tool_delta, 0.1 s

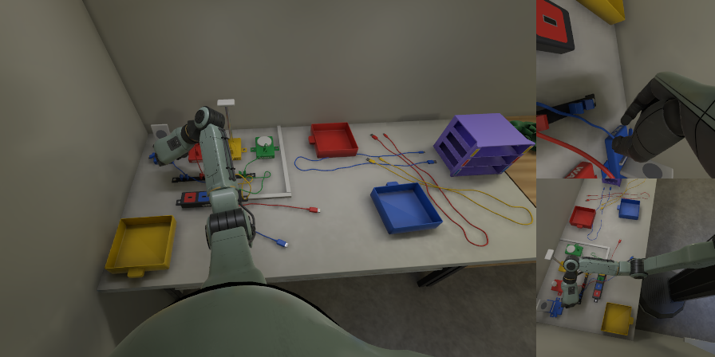R -346 663 616, -36 81 47, -82 -4 -57, 12, tips 19 34 149, 21 77 150, 8 53 90, -13 48 80. Base. Head -17 51. Camera 720, 0 78 62, 100 0 0

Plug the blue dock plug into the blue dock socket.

R503499505500500500500t500500500i500500501m500500500r500500500 B500500500 E501500
